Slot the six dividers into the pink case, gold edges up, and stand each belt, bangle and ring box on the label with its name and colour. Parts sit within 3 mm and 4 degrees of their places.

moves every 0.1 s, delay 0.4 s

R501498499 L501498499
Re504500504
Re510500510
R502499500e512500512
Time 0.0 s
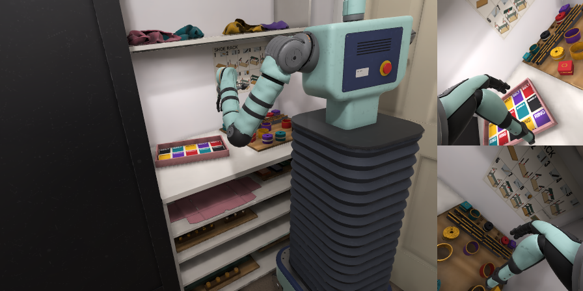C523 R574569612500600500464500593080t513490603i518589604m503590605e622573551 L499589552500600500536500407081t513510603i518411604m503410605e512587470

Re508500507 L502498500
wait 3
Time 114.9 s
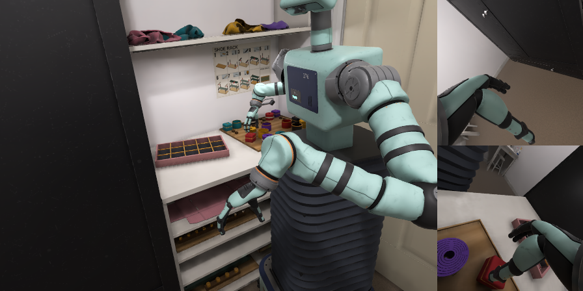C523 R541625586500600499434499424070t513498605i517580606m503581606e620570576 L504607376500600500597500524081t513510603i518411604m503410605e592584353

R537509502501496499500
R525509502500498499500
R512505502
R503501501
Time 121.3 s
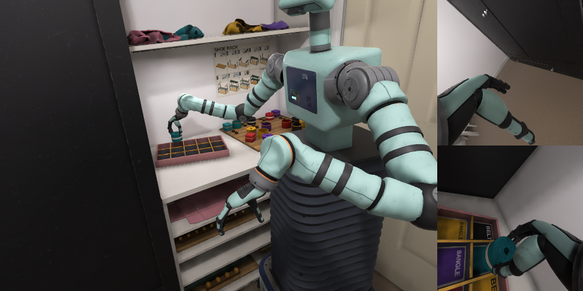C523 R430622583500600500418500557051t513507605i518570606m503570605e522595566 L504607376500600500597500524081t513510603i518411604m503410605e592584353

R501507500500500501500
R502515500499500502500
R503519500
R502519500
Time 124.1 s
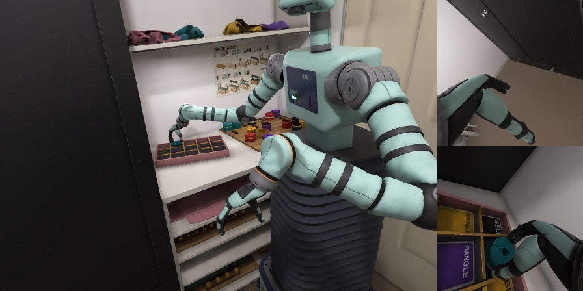C523 R431632583498600499418499558065t513500605i518578606m503577605e525597566 L504607376500600500597500524081t513510603i518411604m503410605e592584353

R544497529501503499500
R544499528502503498500
R544499528502503498500
R544499528501503498500
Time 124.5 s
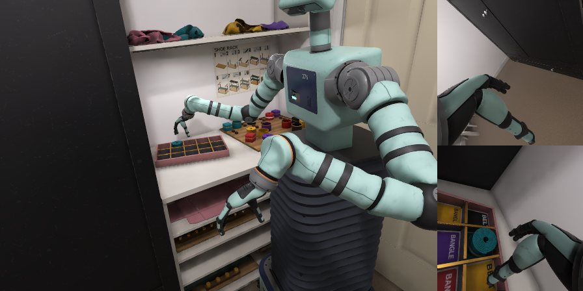C523 R444625592500600501420499560078t513494605i518585606m503584605e537599572 L504607376500600500597500524081t513510603i518411604m503410605e592584353

R544499528501503498500
R544499528502503499500
R544499529502503499500
R543499528501503498500
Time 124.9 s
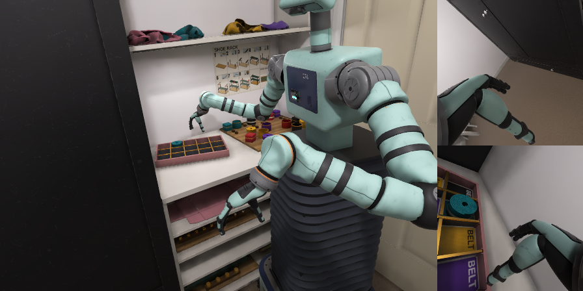C523 R463624605501600503423499563078t513494605i517585606m503584605e553600578 L504607376500600500597500524081t513510603i518411604m503410605e592584353

R543499528501503498500
R544499528502503499500
R544499528502503498500
R544498528501503498500
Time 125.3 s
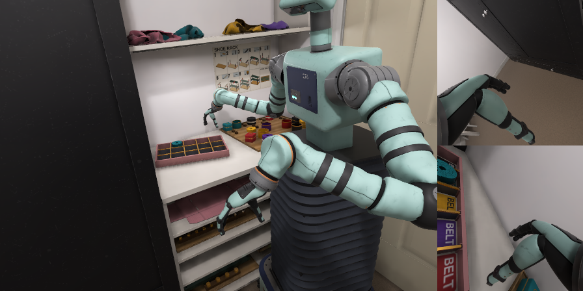C523 R483624618503600505425499567078t513494605i517585606m503584605e570598581 L504607376500600500597500524081t513510603i518411604m503410605e592584353

R544498528501503499500
R544499528502503499500
R544499528502503498500
R543499528501503498500
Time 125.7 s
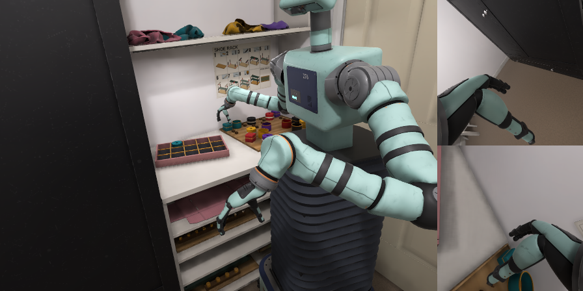C523 R502624630506600507428500570078t513494605i517585606m503584605e584594582 L504607376500600500597500524081t513510603i518411604m503410605e592584353

R543499528501502498500
R543499528502502498500
R543499528502503499500
R543499527501503499500
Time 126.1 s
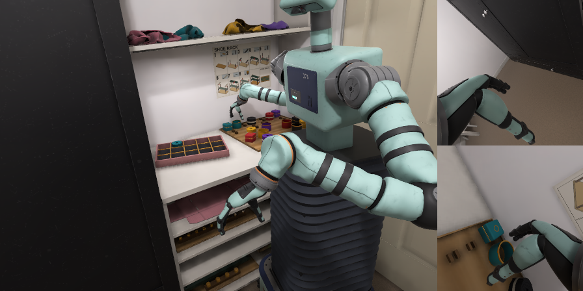C523 R522624643508599508432499573078t513494605i517585606m503584605e596588582 L504607376500600500597500524081t513510603i518411604m503410605e592584353

R544499527501503498500e510491501
R543498528502503498500
R543499528502503498500
R543499528502503498500
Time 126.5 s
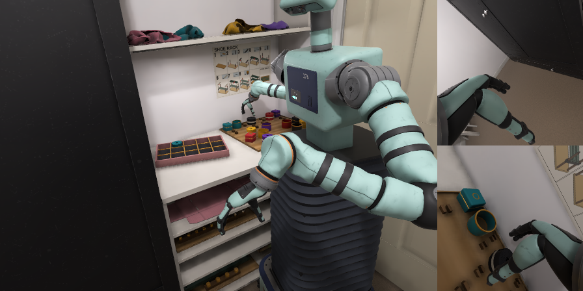C523 R541625656511599510434500575078t513494605i517585606m503584605e603582583 L504607376500600500597500524081t513510603i518411604m503410605e592584353

R543500528501503498500
R543502527501503498500
R541504527502503499500
R538506525502502499500
